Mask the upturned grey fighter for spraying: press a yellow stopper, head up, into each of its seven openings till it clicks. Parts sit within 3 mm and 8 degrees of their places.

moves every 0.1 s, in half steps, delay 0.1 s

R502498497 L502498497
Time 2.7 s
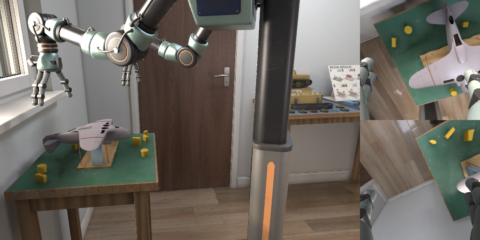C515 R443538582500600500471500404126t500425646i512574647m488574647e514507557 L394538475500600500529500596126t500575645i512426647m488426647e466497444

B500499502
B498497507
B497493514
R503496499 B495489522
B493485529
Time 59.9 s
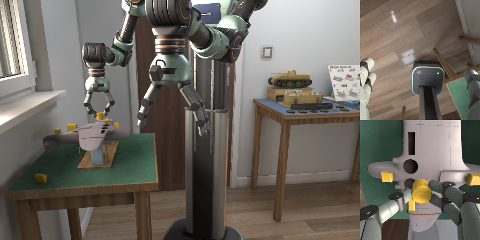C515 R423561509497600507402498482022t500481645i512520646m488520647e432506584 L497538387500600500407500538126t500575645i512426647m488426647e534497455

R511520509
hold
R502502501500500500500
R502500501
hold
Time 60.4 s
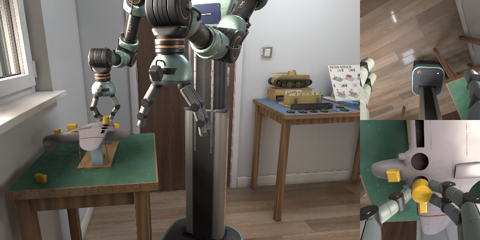C515 R427565512498600508401499488022t500481645i512520646m488520647e437507587 L497538387500600500407500538126t500575645i512426647m488426647e534497455

hold
hold
hold
R500498500
hold
hold
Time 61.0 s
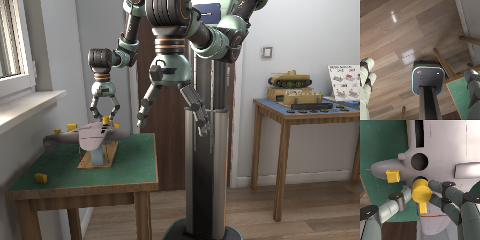C515 R426565512498600508401499488022t500481645i512520646m488520647e437507587 L497538387500600500407500538126t500575645i512426647m488426647e534497455

hold
R503502502502500501500
R506506502503500502500
R504510501
R502512501
R502512501
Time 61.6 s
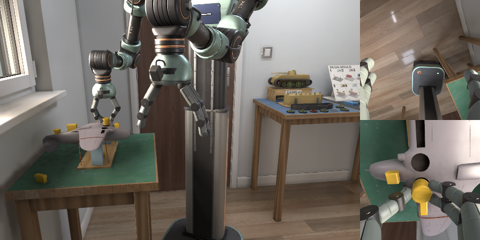C515 R427567512497600510401499488022t500481645i512520646m488520647e440509585 L497538387500600500407500538126t500575645i512426647m488426647e534497455

R502510501
hold
hold
hold
R502500501t500506498i500495499m500494498
Rt500501500i500499500m500499500
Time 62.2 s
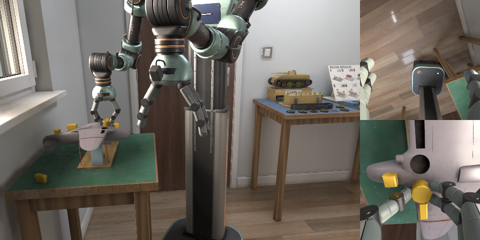C515 R427569512497600510401498488022t500481645i512520646m488520647e442509585 L497538387500600500407500538126t500575645i512426647m488426647e534497455

Rt500498500i500502500m500502500
R503500502t500498500i500503500m500503500
R503498502t500497500i500504500m500504500
R502492501t500496500i500504500m500504500
R500484500i500502500
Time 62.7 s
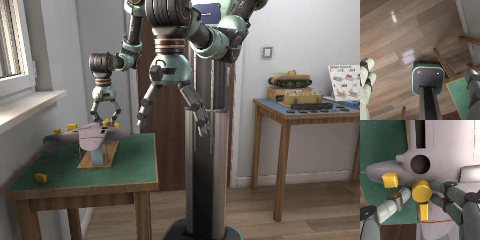C515 R427570512497600510401498488028t500478645i512523646m488523647e442510585 L497538387500600500407500538126t500575645i512426647m488426647e534497455

R497480501497500501500t500497500i500501500
R489480502496500499500i500501500
R477482502491500499500
R470490502488500497500
R467498502486500496500
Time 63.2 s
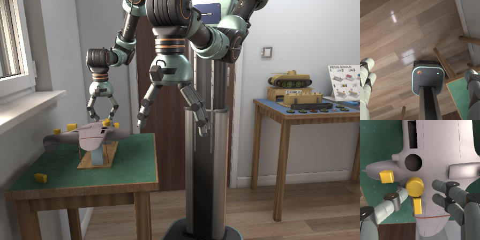C515 R423565512498600505401498488035t500474646i512525646m488526647e433504588 L497538387500600500407500538126t500575645i512426647m488426647e534497455

R481512504
R496524507
R504528508t500499500
R501532510
R496530509t500494503
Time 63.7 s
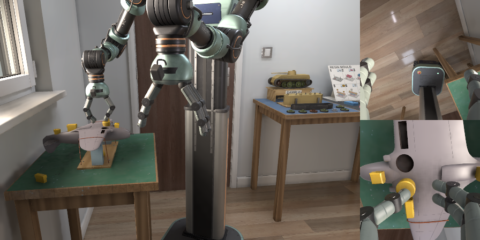C515 R421567512501600500401501488030t500479642i512526646m488526647e422496591 L498538387500600500407500538126t500575645i512426647m488426647e534497455

Rt500491505
R489528509t500489506
Rt500487507
R490522508t500486507
R491502503501502506500t500484507
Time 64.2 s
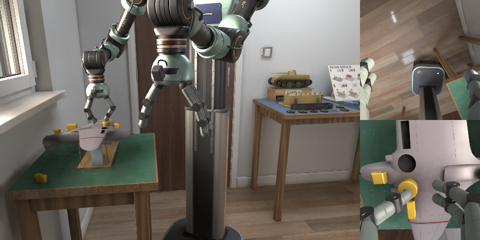C515 R421567512502600500401502488029t500480642i512526646m488526647e422496591 L498538387500600500407500538126t500575645i512426647m488426647e534497455

R489482495t500492505i500497500m500496499
R483476474499494504500t500499501
R476476453498486503500t500511497i500494499m500493499
R466484432499472502500t500517495i500491498m500490498
R457490413501460503500t500504499i500499500m500499500
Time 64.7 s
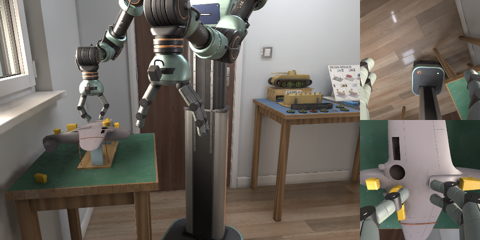C515 R416563505500600500402500482027t500478645i512522646m488521646e420497586 L497538387500600500407500538126t500575645i512426647m488426647e534497455

R451496405502452501500t500496501i500502501m500503501
R449502403500452500500t500493502
R446512404499452502500
R450520409499452502500
R453530411499452502500
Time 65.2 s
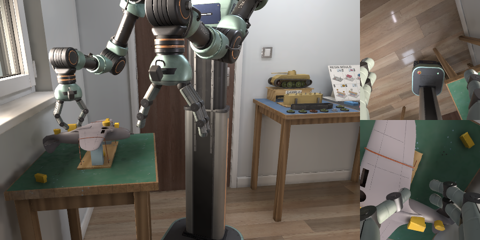C515 R402565480500600500417500444028t500477645i512522646m488522647e426513559 L497538386500600500407500538126t500575645i512426647m488426647e534497455

R456540415499452502500
R456550415499452502500
R457556423499452502500
R461560428499454502500
R466560439498460503500
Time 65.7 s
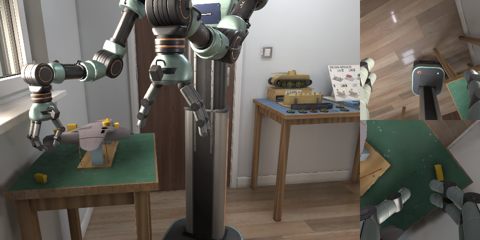C515 R391577458501600500448501415028t500477645i512522647m488522647e428514531 L497538387500600500407500538126t500575645i512426647m488426647e534497455

R476554457498472503500
R486548478499484502500
R494530494499492502500
hold
hold
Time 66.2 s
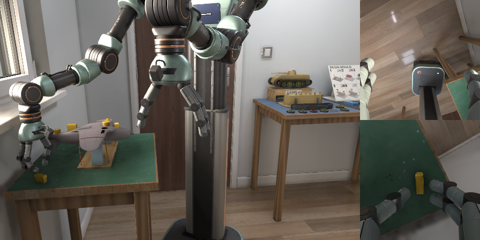C515 R386589450500600500465500406028t500477645i512522647m488522647e428508515 L497538387500600500407500538126t500575645i512426647m488426647e534497455

R502498504
hold
R502498501
R502506501
R503522502
R503534502t500505500i500495500m500495500
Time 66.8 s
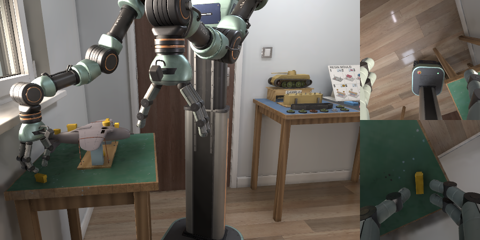C515 R386590450500600500465500406028t500477645i512522647m488522647e428508515 L497538387500600500407500538126t500575645i512426647m488426647e534497455

R503536502
R502526501t500505500i500495500m500495500
R503516502t500505500i500495500m500495500
Rt500505500i500495500m500495500
Rt500505500i500495500m500495500
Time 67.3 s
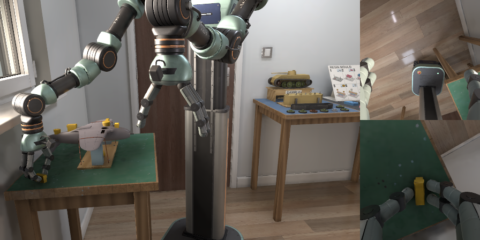C515 R386598450500600500465500406017t500483645i512517647m488517647e427506510 L497538387500600500407500538126t500575645i512426647m488426647e534497455

Rt500505500i500495500m500495500
Rt500502499i500499499m500498499
Rt500506497i500495498m500495498
R504488505500504500500t500511494i500492496m500492496
R509462511500510500500t500513494i500490496m500490496
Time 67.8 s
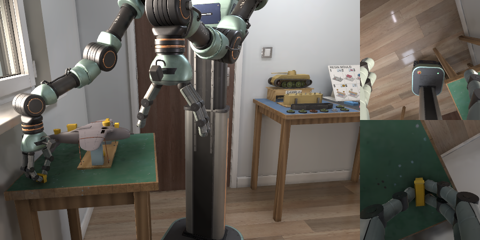C515 R386598450500600500465500406011t500486646i512514647m488513647e427506510 L497538387500600500407500538126t500575645i512426647m488426647e534497455

R518442519500518500500
R531432530499528502500
R538430537501536503500
R545426544501542503500
R552420552499550502500
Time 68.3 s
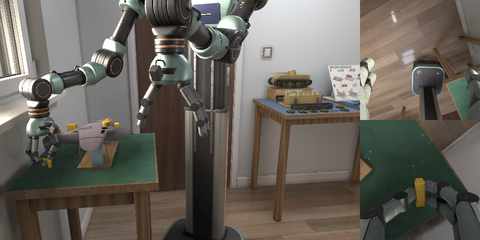C515 R391585455499600499448499415009t500487645i512513646m488513646e431514524 L497538387500600500407500538126t500575645i512426647m488426647e534497455

R561422560500554500500
R568430567500554500500
R575444574499556502500
R578462578499554502500
R581478580499554502500
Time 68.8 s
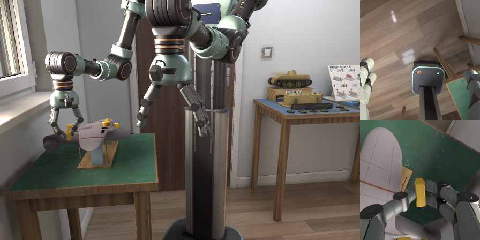C515 R406567471496600499415496447009t500487645i512513646m488513646e436519545 L497538387500600500407500538126t500575645i512426647m488426647e534497455

R578492578499552502500
R570500571500544500500
R558502558500534500500
R543506540500522500500
R525510524
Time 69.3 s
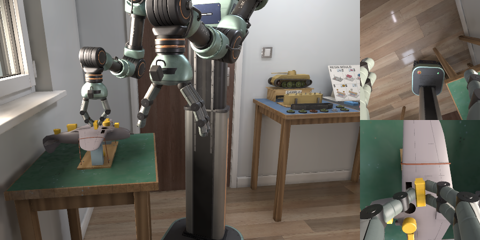C515 R425564490495600500401495487009t500487645i512513646m488513646e449519565 L497538387500600500407500538126t500575645i512426647m488426647e534497455

R511508512
hold
R502500501500500500500
hold
hold
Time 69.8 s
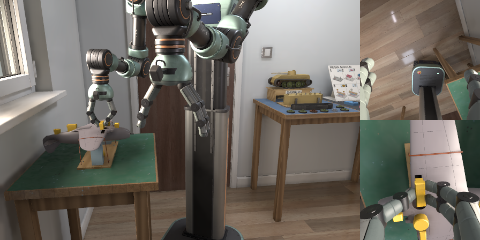C515 R428566493495600500401495491009t500487645i512513646m488513646e453519568 L497538387500600500407500538126t500575645i512426647m488426647e534497455

R503502502499498502500
R503508502499496504500
R503512502
R502512501
R502512501
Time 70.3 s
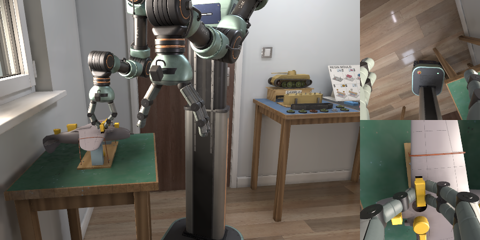C515 R428568493493600500401493489009t500487645i512513646m488513646e456519568 L497538387500600500407500538126t500575645i512426647m488426647e534497455

R502512501
hold
hold
hold
R502500501t500506498i500495498m500495498
Rt500499500i500499500m500499500
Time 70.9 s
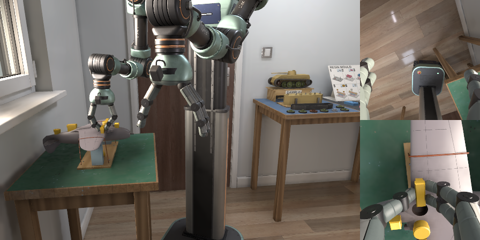C515 R428570493493600500401493489009t500487645i512513646m488513646e457519568 L497538387500600500407500538126t500575645i512426647m488426647e534497455

R502500501t500498500i500502500m500502500
Rt500498500i500503500m500503500
R502496501t500497500i500504500m500504500
R502492501
R502484501m500503500
